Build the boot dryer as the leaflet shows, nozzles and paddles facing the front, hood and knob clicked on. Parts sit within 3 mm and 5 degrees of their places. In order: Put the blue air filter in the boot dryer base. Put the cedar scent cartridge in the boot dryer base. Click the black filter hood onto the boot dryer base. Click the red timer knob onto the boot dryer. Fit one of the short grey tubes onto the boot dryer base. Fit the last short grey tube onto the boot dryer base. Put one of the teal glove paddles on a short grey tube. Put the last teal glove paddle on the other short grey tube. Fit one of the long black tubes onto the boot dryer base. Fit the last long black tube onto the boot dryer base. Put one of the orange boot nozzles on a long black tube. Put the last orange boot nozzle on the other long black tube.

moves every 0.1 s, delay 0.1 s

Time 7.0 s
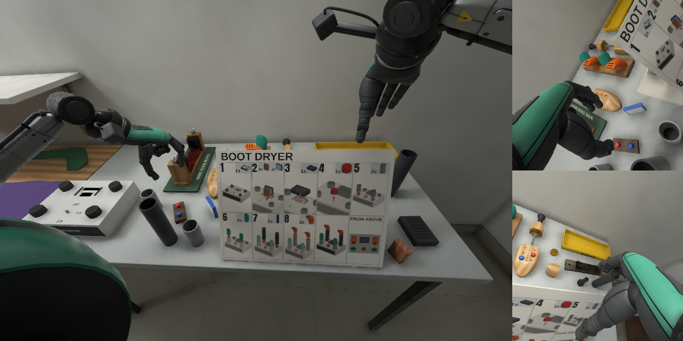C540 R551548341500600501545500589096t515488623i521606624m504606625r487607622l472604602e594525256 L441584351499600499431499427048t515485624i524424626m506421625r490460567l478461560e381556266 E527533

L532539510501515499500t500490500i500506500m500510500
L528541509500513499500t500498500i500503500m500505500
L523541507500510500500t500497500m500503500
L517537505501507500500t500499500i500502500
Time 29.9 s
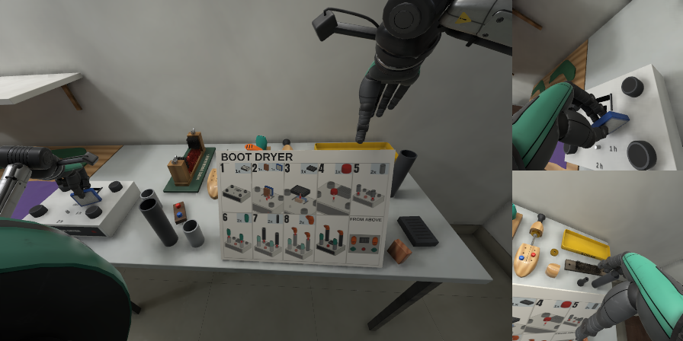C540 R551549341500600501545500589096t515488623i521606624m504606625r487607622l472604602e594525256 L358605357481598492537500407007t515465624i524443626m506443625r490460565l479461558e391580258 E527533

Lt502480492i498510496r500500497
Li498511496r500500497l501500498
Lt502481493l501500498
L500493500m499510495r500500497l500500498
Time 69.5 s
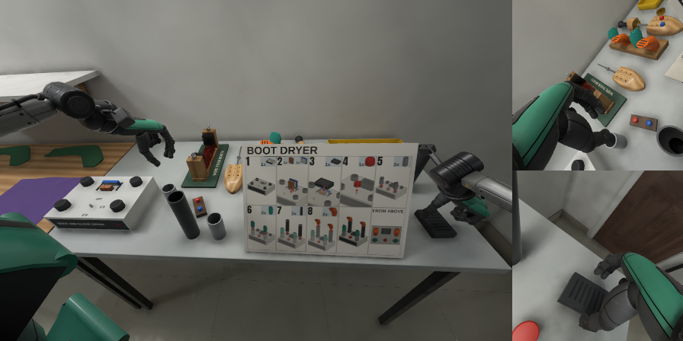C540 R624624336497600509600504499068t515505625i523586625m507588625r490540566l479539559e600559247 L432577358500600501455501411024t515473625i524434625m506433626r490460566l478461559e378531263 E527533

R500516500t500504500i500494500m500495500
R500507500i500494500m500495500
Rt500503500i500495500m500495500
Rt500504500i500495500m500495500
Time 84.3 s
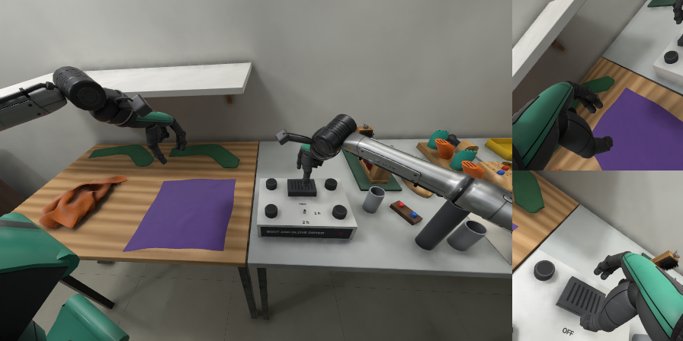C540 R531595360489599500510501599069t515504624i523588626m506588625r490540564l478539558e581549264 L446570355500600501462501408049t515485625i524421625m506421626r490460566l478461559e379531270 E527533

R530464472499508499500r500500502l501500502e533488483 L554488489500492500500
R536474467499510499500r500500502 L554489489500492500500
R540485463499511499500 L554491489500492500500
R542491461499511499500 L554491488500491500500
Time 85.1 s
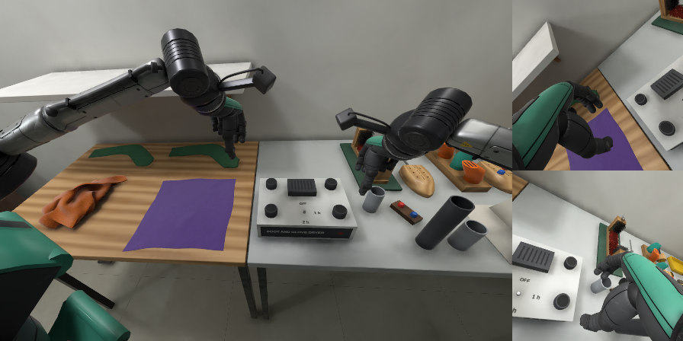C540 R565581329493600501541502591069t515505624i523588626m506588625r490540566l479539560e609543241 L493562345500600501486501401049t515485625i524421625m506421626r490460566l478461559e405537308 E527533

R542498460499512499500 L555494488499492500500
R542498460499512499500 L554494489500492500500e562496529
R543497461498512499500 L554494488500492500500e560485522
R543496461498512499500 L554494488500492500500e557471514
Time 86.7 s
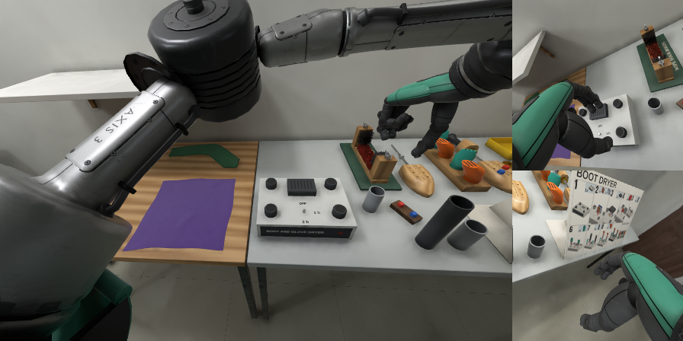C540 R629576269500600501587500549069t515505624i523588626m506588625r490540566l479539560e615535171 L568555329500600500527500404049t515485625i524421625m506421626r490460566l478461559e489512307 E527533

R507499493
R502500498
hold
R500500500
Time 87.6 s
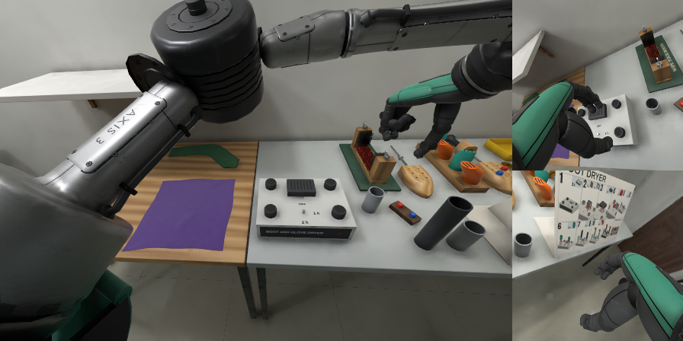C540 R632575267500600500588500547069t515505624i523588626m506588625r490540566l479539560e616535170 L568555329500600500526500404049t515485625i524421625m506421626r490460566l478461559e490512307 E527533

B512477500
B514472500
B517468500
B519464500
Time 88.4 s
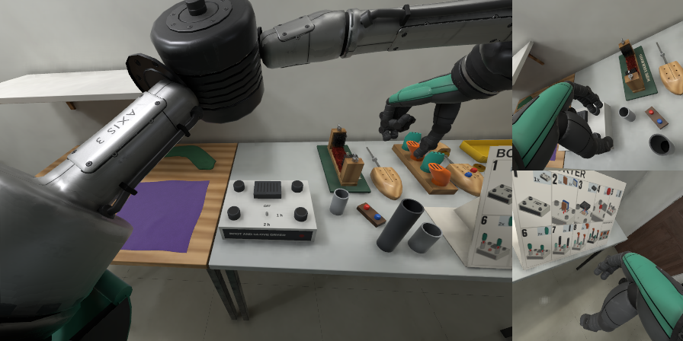C540 R632575267500600500588500547069t515505624i523588626m506588625r490540566l479539560e618535170 L568555329500600500526500404049t515485625i524421625m506421626r490460566l478461559e492512307 E527533

B529445500
B531442500
B532439500
B534436499
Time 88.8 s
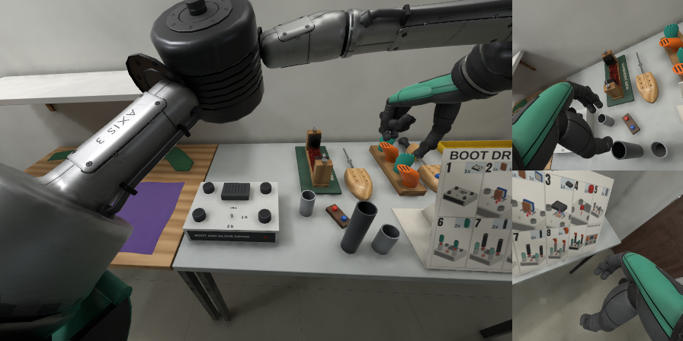C540 R632575267500600500588500547069t515505624i523588626m506588625r490540566l479539560e619535170 L568555329500600500526500404049t515485625i524421625m506421626r490460566l478461559e493512307 E527533

B535435500
B535433499
B536432500
B536431500
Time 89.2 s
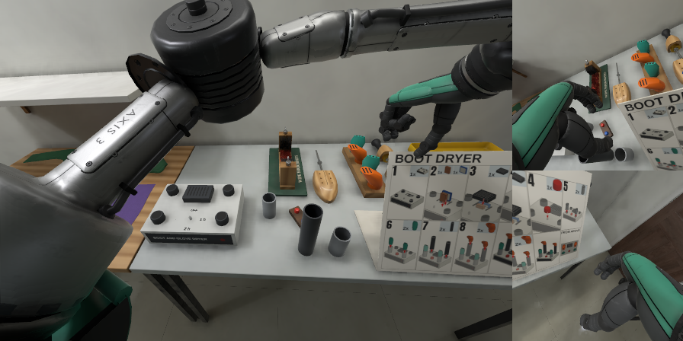C540 R631576267500600500588500547069t515505624i523588626m506588625r490540566l479539560e619535170 L568555329500600500526500404049t515485625i524421625m506421626r490460566l478461559e493512307 E527533

B537431500
B536431499
B536432499
B536432500
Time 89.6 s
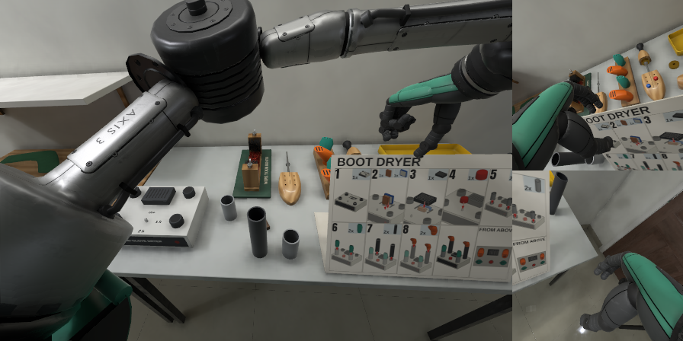C540 R631576267500600500588500547069t515505624i523588626m506588625r490540566l479539560e619535170 L568555329500600500526500404049t515485625i524421625m506421626r490460566l478461559e493512307 E527533

B535433500
B534435500
B533438499
B532440499
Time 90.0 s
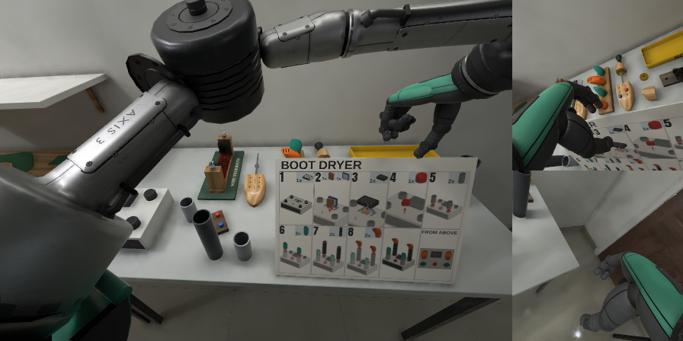C540 R631576267500600500588500547069t515505624i523588626m506588625r490540566l479539560e618535170 L568555329500600500526500404049t515485625i524421625m506421626r490460566l478461559e492512307 E527533

B531442500
B529445500
B527449500
B525452499
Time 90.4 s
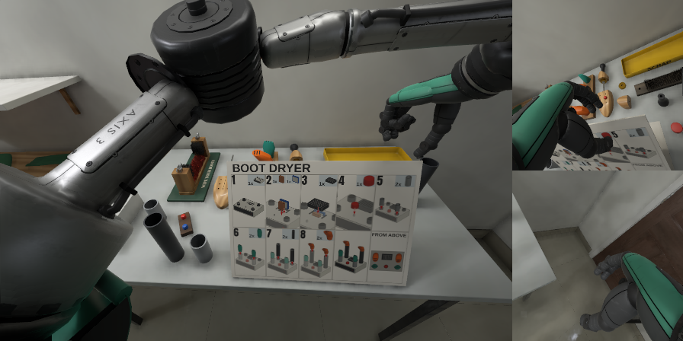C540 R631576267500600500588500547069t515505624i523588626m506588625r490540566l479539560e617535170 L568555329500600500526500404049t515485625i524421625m506421626r490460566l478461559e491512307 E527533

B523456500
B521460500
B519465500
B517470500
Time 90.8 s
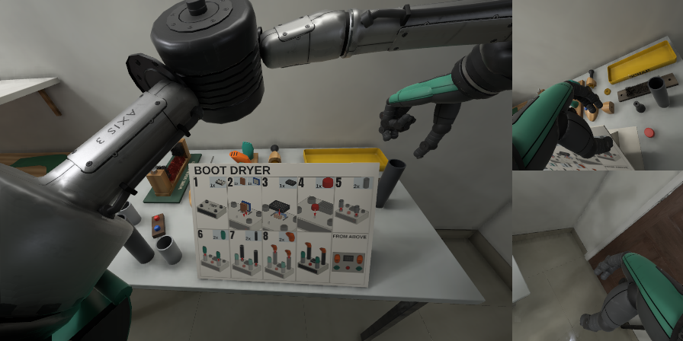C540 R631576267500600500588500547069t515505624i523588626m506588625r490540566l479539560e616535170 L568555329500600500526500404049t515485625i524421625m506421626r490460566l478461559e490512307 E527533

B514474500
B511479500
B508484500
B505490500
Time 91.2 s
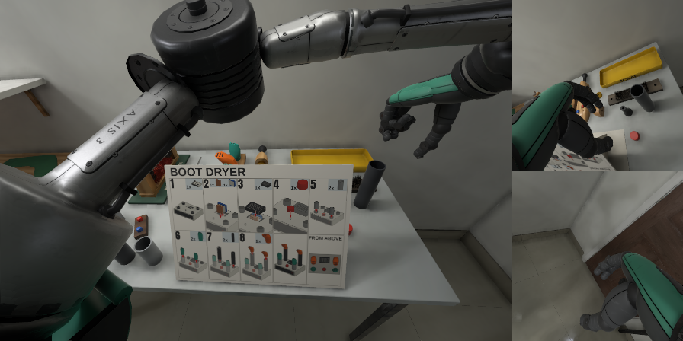C540 R631576267500600500588500547069t515505624i523588626m506588625r490540566l479539560e615535170 L568555329500600500526500404049t515485625i524421625m506421626r490460566l478461559e489512307 E527533

B503494500
hold
hold
hold
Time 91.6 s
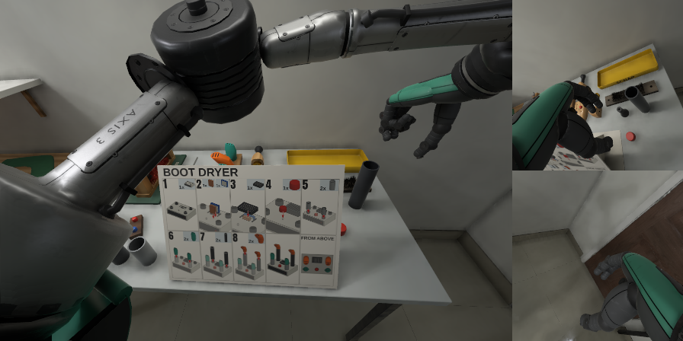C540 R631576267500600500588500547069t515505624i523588626m506588625r490540566l479539560e615535170 L568555329500600500526500404049t515485625i524421625m506421626r490460566l478461559e489512307 E527533

hold
hold
L501505500500498500500
L502513501500496500500
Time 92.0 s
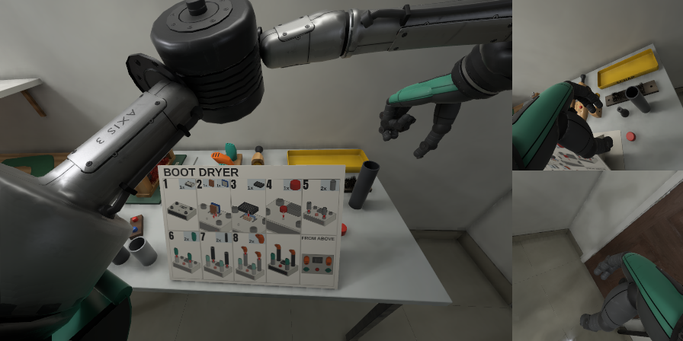C540 R631576267500600500588500547069t515505624i523588626m506588625r490540566l479539560e615535170 L568555329500600500527500404049t515485625i524421625m506421626r490460566l478461559e489512307 E527533

L504525502500492500500
L505535504500489500500
L506544504500487500500
L507548504500486500500
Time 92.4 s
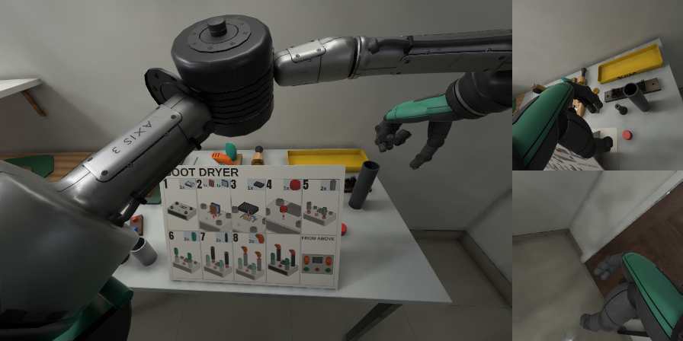C540 R632575267500600500588500547069t515505624i523588626m506588625r490540566l479539560e615535170 L570567330500600500538500408049t515485625i524421625m506421626r490460566l478461559e495520306 E527533

L505550504501486500500
L502550504501487500500e515534492
L497551503500489500500e508538496
L492550502500492500500e501536500
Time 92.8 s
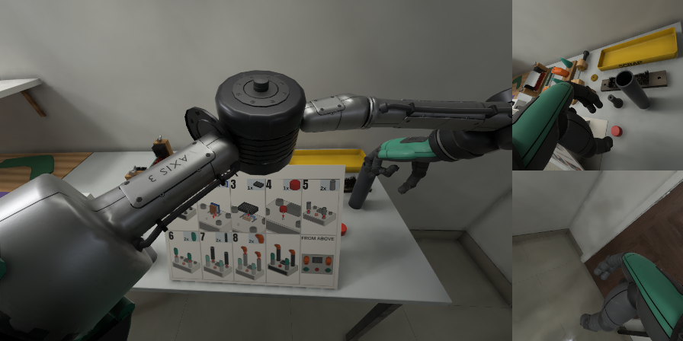C540 R631576267500600500588500547069t515505624i523588626m506588625r490540566l479539560e615535170 L571587331500600500556500417049t515485625i524421625m506421626r490460566l478461559e501534303 E527533

L486549502500495500500
L482546502e486529510
L481543501e483528511
L482538500e484526509
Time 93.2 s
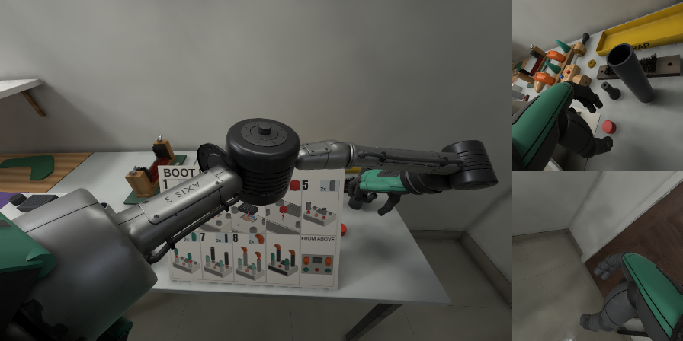C540 R632576267500600500588500547069t515505624i523588626m506588625r490540566l479539560e615535170 L566608332500600500561500421049t515485625i524421625m506421626r490460566l478461559e496547306 E527533

L487528500e488521505
L491517500e492514503
L496507500
hold
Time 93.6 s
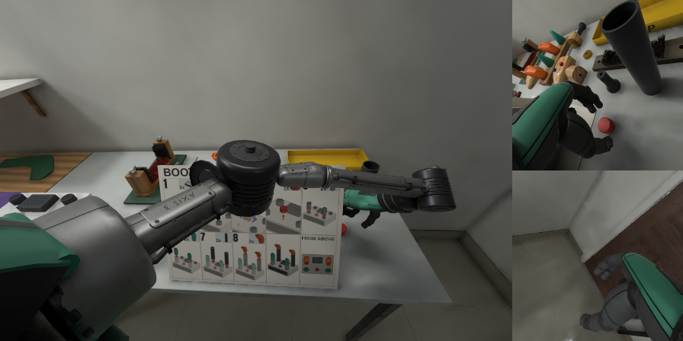C540 R631576267500600500588500547069t515505624i523588626m506588625r490540566l479539560e615535170 L561618332500600500561500420049t515485625i524421625m506421626r490460566l478461559e493553307 E527533

L500500500
hold
hold
L497502500
L493506500
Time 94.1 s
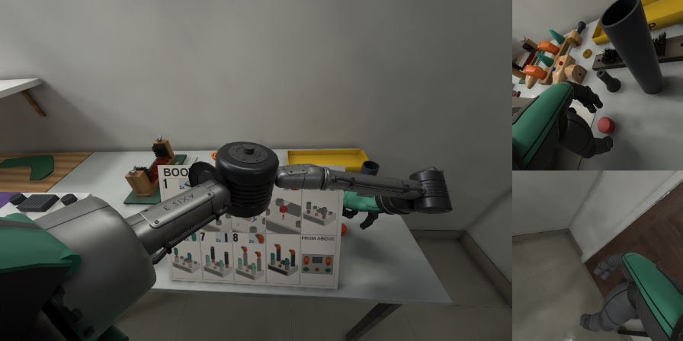C540 R631576267500600500588500547069t515505624i523588626m506588625r490540566l479539560e615535170 L560618332500600500561500420049t515485625i524421625m506421626r490460566l478461559e492553308 E527533

L489511500501500500500
L488515500
L490518500
L495519500t500495500i500503500m500503500
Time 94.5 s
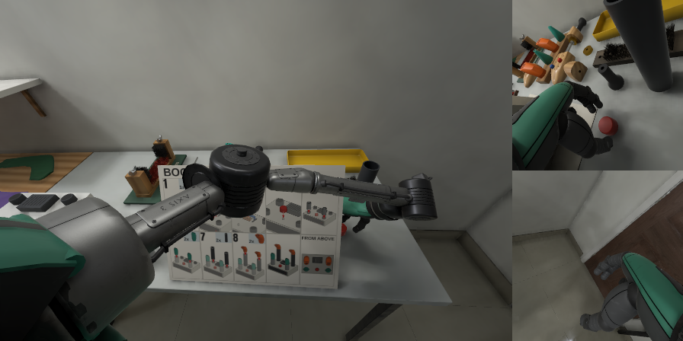C540 R632575267500600500588500547069t515505624i523588626m506588625r490540566l479539560e615535170 L556624332500600501561500420049t515485625i524421625m506421626r490460566l478461559e489556309 E527533

L498516500t500493500i500505500m500505500
L500512500i500505500m500506500
Lt500495500i500505500m500506500
Lt500495500i500505500m500506500
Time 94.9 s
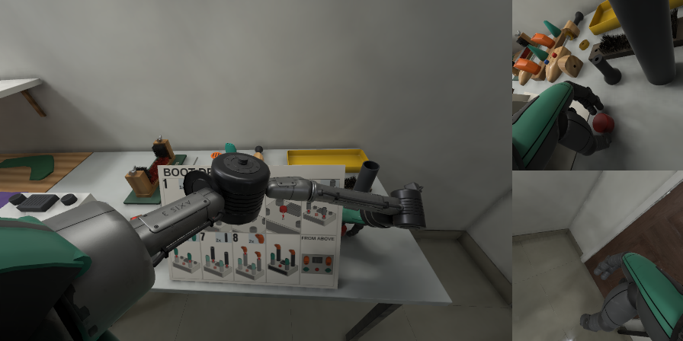C540 R631576267500600500588500547069t515505624i523588626m506588625r490540566l479539560e615535170 L556630332500600500561500420037t515478625i524426625m506427626r490460566l478461559e489559308 E527533

L500499500i500505500m500506500
Lt500495500i500505500m500506500
Lt500500499i500505500m500501500
L500500500i500505500
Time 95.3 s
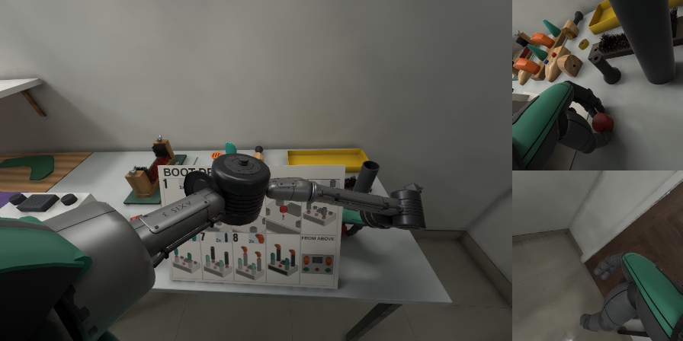C540 R632576267500600500588500547069t515505624i523588626m506588625r490540566l479539560e615535170 L556630333500600501561500420029t515476625i524433626m506432626r490460566l478461559e489559308 E527533

Lt500497499i500501500m500502499
Lt500487498i500503499m500506498r500499499l501500499
Lt501479495i499506498m500510497r500500497l501500497
Lt502478494i499509497m499511496
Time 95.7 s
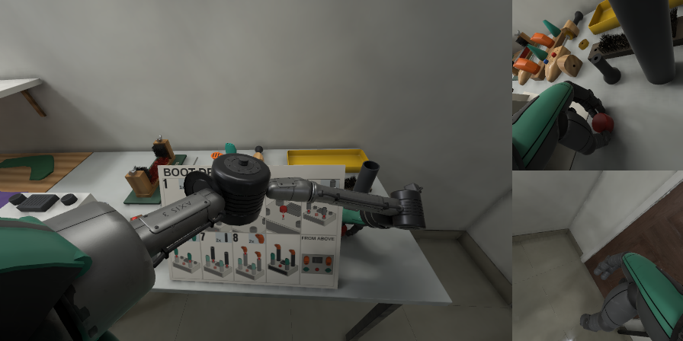C540 R631576267500600500588500547069t515505624i523588626m506588625r490540566l479539560e615535170 L556630333500600501561500420026t515474624i524433625m507432626r490460565l479461558e489559308 E527533

L500499500t502479494i498510497m499512496r500500497
L501493500t502479494r500500497l501499497
L503484500
L512471500r500500497
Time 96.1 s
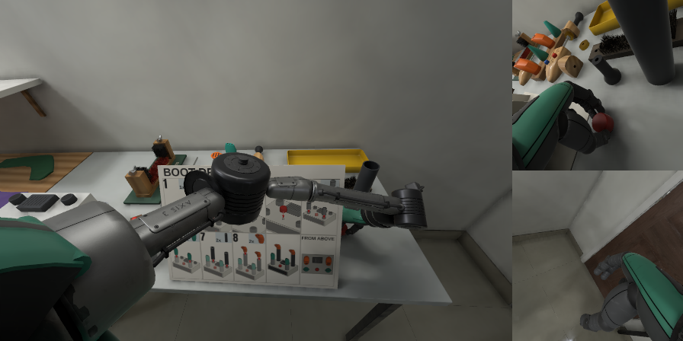C540 R631576267500600500588500547069t515505624i523588626m506588625r490540566l479539560e615535170 L556627333500600501561500420026t515474624i523433625m506433625r490460561l479460555e489558308 E527533

L521461499r500500497l500500498
L528453498e524475489
L529450498e526472486
L524447498500502500500r500499498l500499498e519472489
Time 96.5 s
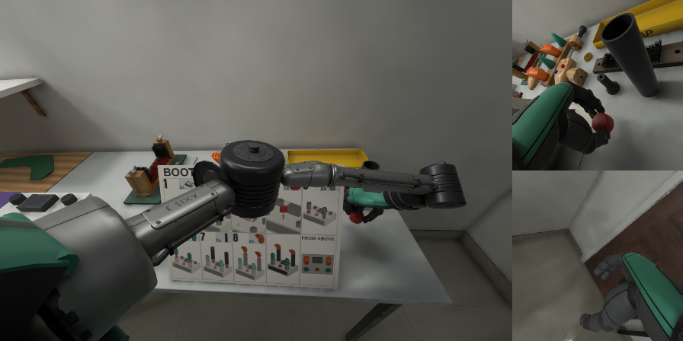C540 R631575267500600500588500547069t515505624i523588626m506588625r490540566l479539560e615535170 L566609332500600500561500420026t515474624i523433625m506433625r490460559l479460553e498548304 E527533

L517445498500505500500e511473494
L508442499500509500500e500471503
L502441499500511500500r499499499l500499499e491469509
L496441500500512500500e486464512
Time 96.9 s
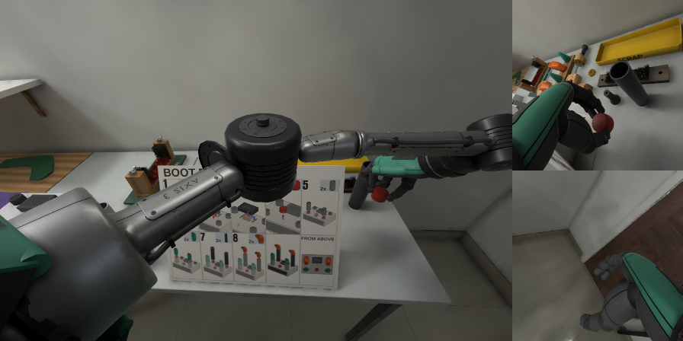C540 R632576267500600500588500547069t515505624i523588626m506588625r490540566l479539560e615535170 L571585332500600500551500414026t515474624i523433625m506433625r490459557l479459551e499537305 E527533

L493442500500513500500t501477493i499510497r500498499e483457511
L486444500500513500500e475456512
L478448502500512500500e467455512
L466456505500510500500m500512495e458458513
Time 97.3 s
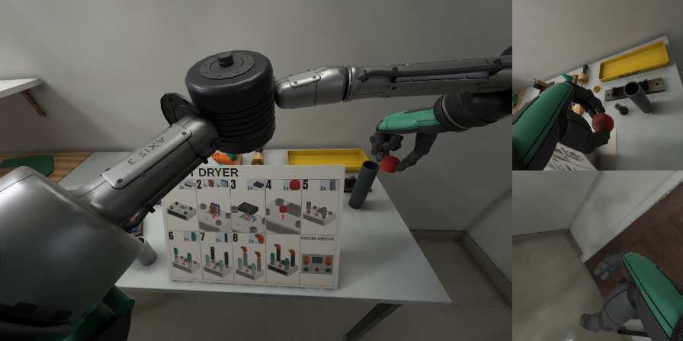C540 R631576267500600500588500547069t515505624i523588626m506588625r490540566l479539560e615535170 L566562332500600501535501406025t515474624i524434625m506433626r490458556l478458551e489519310 E527533

L455467508499507500500e449462513
L447480511499504500500e443465510
L444491512499502500500e443475508
L442496512e443488508
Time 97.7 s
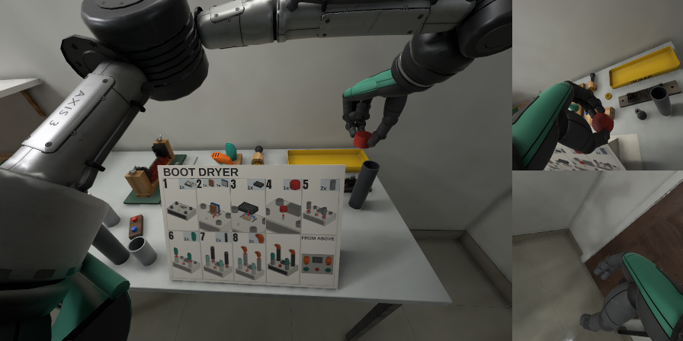C540 R632575267500600500588500547069t515505624i523588626m506588625r490540566l479539560e615535170 L545553336501600501528501404025t515474624i524434625m506433625r490457556l478458551e466505314 E527533

L442499512e443498507
L442499513500500501500e443502504
L443499513500501501500e443505500
L443499512e443507496
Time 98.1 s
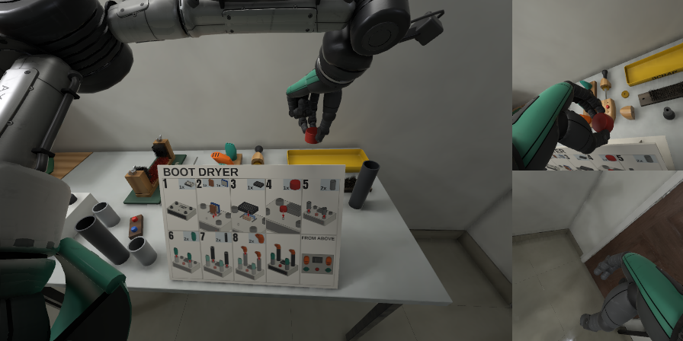C540 R632575267500600500588500547069t515505624i523588626m506588625r490540566l479539560e615535170 L522552341501600501527501404025t515474624i524434625m506433625r490457556l478458551e442505316 E527533

L442500511
L442500510
L442501509
L442501509
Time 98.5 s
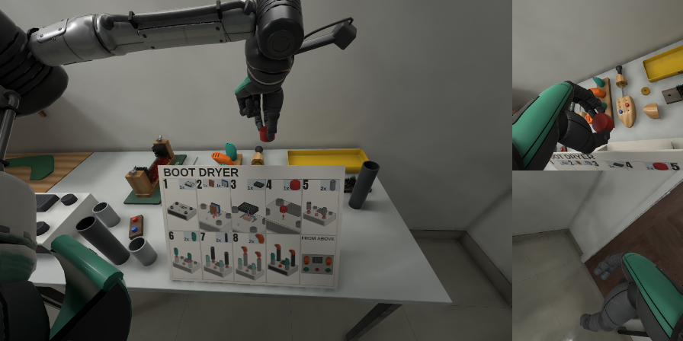C540 R632576267500600500588500547069t515505624i523588626m506588625r490540566l479539560e615535170 L498553346501600501527501404025t515474624i524434625m506433625r490457556l478458551e419511312 E527533

L442501508
L442502506e454523473
L442503505
L442504504
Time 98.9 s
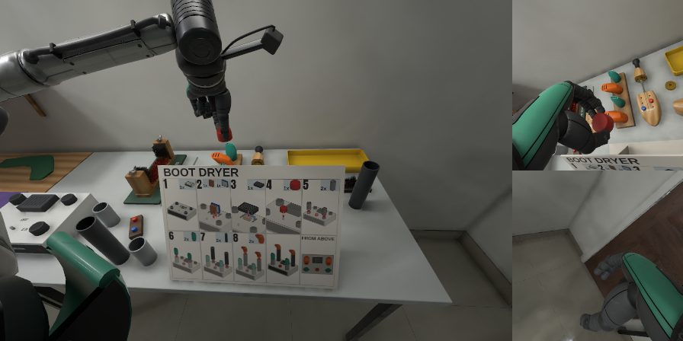C540 R632576267500600500588500547069t515505624i523588626m506588625r490540566l479539560e615535170 L473553349500600501527501404025t515474624i524434625m506433625r490457556l478458551e399522301 E527533

L442505503
L442505502
L442505501500499500500
L442506500
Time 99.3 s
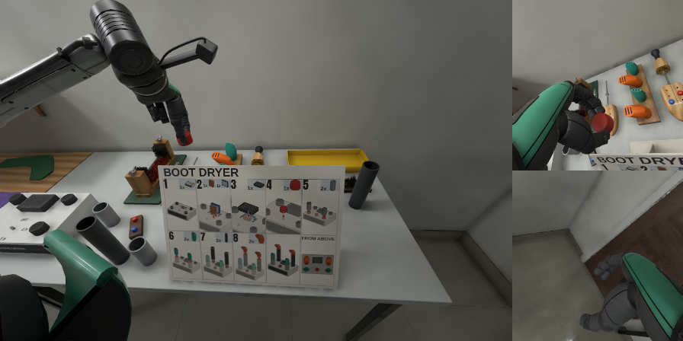C540 R632576267500600500588500547069t515505624i523588626m506588625r490540566l479539560e615535170 L449555350501600501527501404025t515474624i524434625m506433625r490457556l478458551e385537286 E527533

L442508498499499501500
L442509496e489532462
L443509495500498500500e493532462
L443510493e496529461
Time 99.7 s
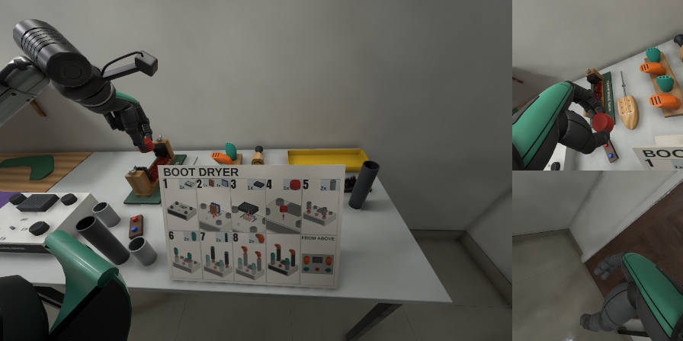C540 R631575267500600500588500547069t515505624i523588626m506588625r490540566l479539560e615535170 L425559349500600500529500404025t515474624i524434625m506433625r490457556l478458551e380550269 E527533

L444511491500498501500e498524462
L443513489500498501500e502523466
L444513489500498500500
L445513489500498500500
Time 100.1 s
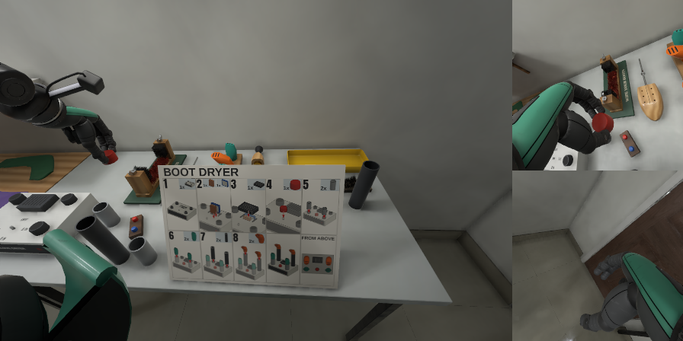C540 R631575267500600500588500547069t515505624i523588626m506588625r490540566l479539560e615535170 L402564345501600500531500405025t515474624i524434625m506433625r490457556l478458551e380560254 E527533

L445513488500498501500e505514473
L445513488500498501500e506513477
L444514488500498500500e506511481
L444514488500498500500e504506484
